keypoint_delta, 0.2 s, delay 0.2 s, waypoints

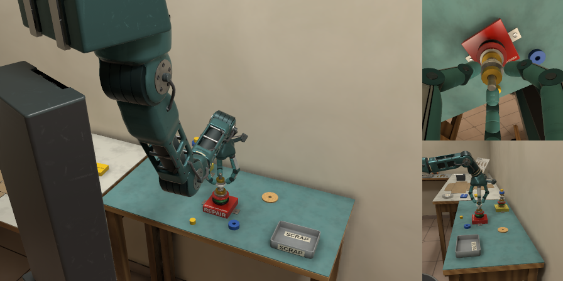R 16 826 1191, 0 100 -1, 6 -1 -100, 35, tips 0 -26 153, 22 13 152, -22 13 152. Base. Camera 949, -1 50 87, 100 2 0

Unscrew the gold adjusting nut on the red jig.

R499500500512499501488500502t500500500i500500500m500500500 B500500500
